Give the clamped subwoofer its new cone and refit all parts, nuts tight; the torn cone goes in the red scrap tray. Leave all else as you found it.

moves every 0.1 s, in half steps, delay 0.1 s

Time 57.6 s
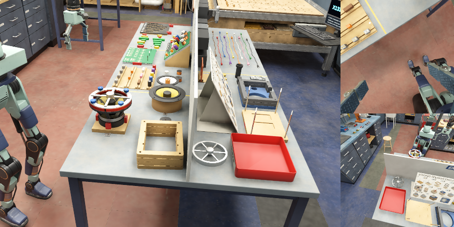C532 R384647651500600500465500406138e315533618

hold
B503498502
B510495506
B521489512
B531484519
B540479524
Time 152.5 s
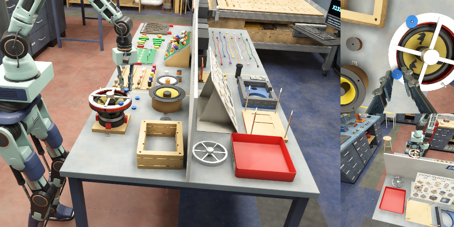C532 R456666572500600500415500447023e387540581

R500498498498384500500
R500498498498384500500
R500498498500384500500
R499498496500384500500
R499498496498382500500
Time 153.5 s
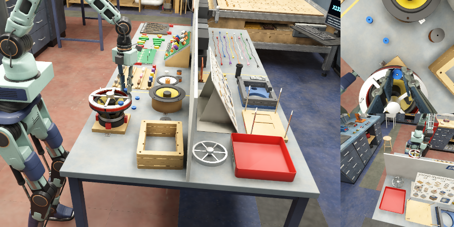C532 R456666572500600500593500463023e387540567

R499498496498384500500
R497498497498384500500
R497498497498382500500
R497498497498382500500
R497498495498384500500
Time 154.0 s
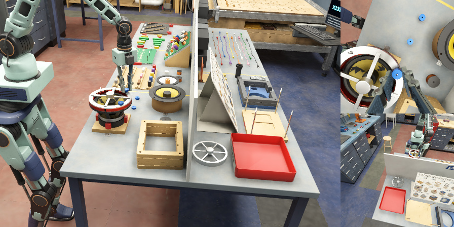C532 R456666572500600500574500567023e387540559

R497498495498384502500
R497498495498402502500
R497498495498446502500
hold
hold
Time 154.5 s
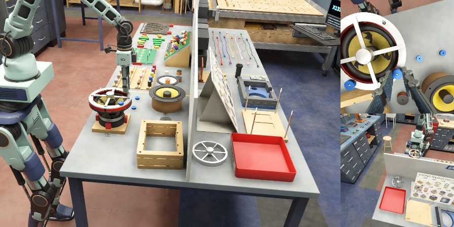C532 R456666572500600500505500600023e388542552

R500500498500500500500
hold
hold
hold
R500500500500500500500
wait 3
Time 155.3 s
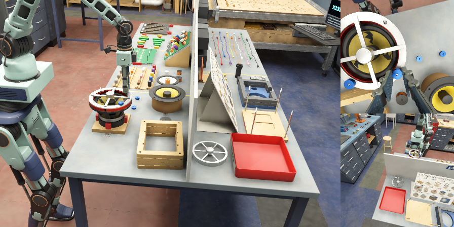C532 R456666572500600500504500600023e388542552

hold
R500500500500500500510
hold
hold
hold
R500500500500526500500
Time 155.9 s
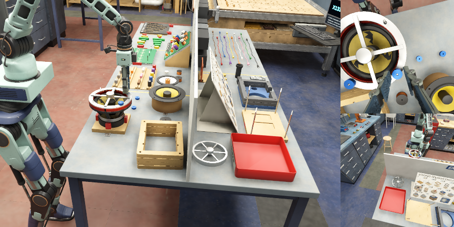C532 R456666572500600500504500600034e388542552

R498498498500572500500
R498498498500604500500
R498500500500616500500
R500500502500618500500
R500500502500616500500
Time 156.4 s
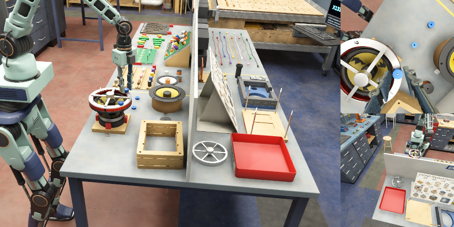C532 R456666572500600500574500567034e387541557

R500500502502618500500
R500500502502616500500
R500498500500618500500
R502498500500618500500
R500500502502616500500
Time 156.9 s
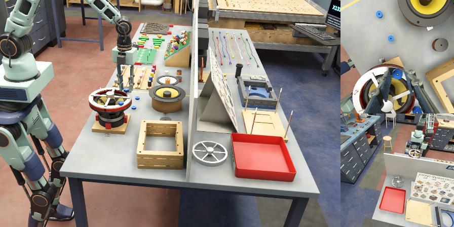C532 R456666572500600500593500463034e387540565

R500500500502616500500
R500500500500618500500
R500500500500618502500
R500502502502616502500
R500502500502618500500
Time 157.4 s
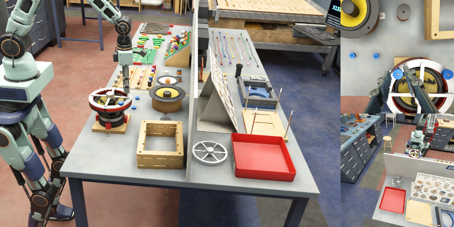C532 R456666572500600500509500400034e387539572

R500500500500616500500
R500498500500616500500e499502535
R500500500500618502500
R500500502500616502500
R500502500500616500500
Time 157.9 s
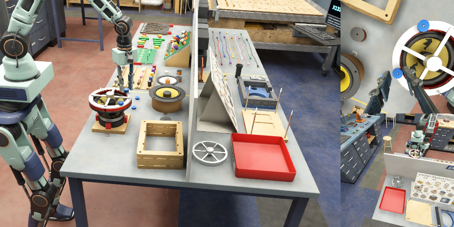C532 R456666572500600500415500448034e387540580

R500502500500616500500
R500500500502618500500
R500500502502618500500
R498500500500618502500
R498502500500618502500
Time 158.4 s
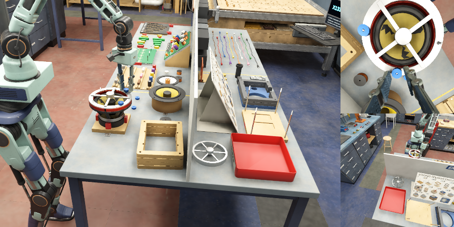C532 R456666572500600500410500543034e387541587

R502500500500594500500
R500500500500548500500
hold
hold
hold
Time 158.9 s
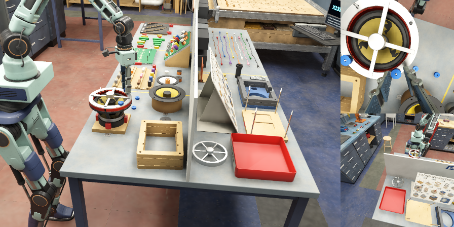C532 R456666572500600499455501589034e387543593

R500500500500500500486
hold
hold
hold
hold
hold
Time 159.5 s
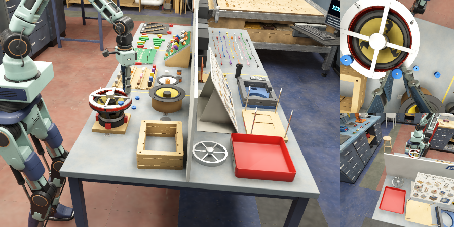C532 R456666572500600499455501589024e387543593

R498500502500478500495
R498500502500434500500
R498500500500402500500
R498498500500392500500
R498498498500388500500
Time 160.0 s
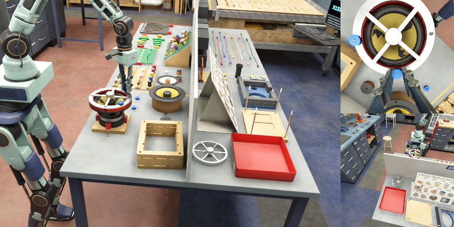C532 R456666572500600499422501563023e387542589

R498498498500388498500
R497498497500390498500
R499498496498390498500
R499498496498390498500
R499498496498390500500
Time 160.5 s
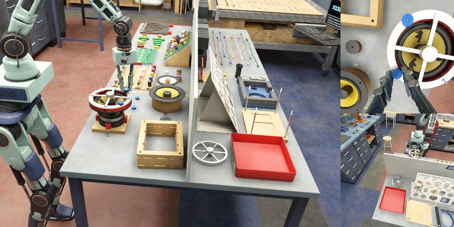C532 R455666572500600500407500464023e387540581

R501498496500390500500
R501498496500390500500
R502498498498390498500
R502498498498388498500
R502498498500388498500
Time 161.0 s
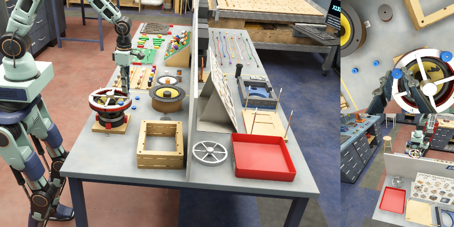C532 R455666572500600500495500400023e387539574

R502498498500390500500
R502498498498390500500
R502498498498390500500
R500498498500390498500
R500498498500390498500
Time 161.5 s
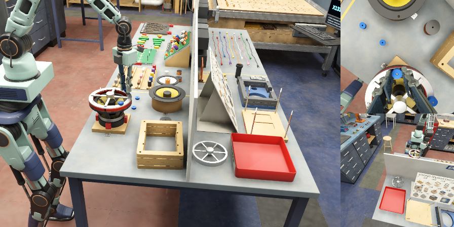C532 R455666572500600500584500446023e387540567

R500498500498390500500
R500498500498388500500
R498498498500390500500
R498498498500390500500
R498498498498390500500
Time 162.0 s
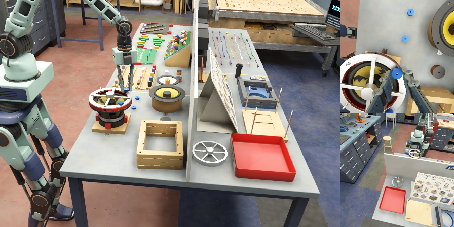C532 R456666572500600500589500545023e387540560

R496498499498388500500
R495498497498390502500
R495500497498390502500
R495500495498412502500
R495500495500454502500
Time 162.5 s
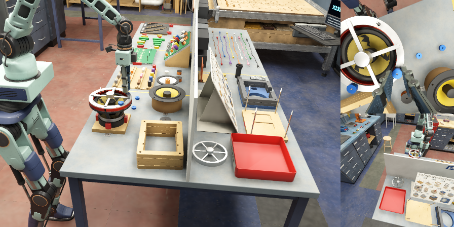C532 R456666572501600500508500600023e388542553

hold
hold
R500500498500500500500
hold
hold
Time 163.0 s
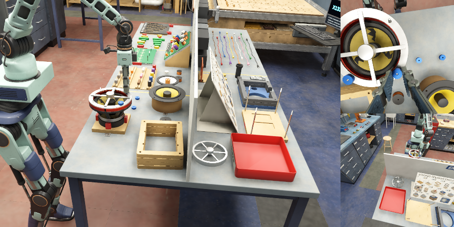C532 R456666572501600500494500600023e388542550

hold
R500500500500500500500
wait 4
R500500500500500500510
hold
hold
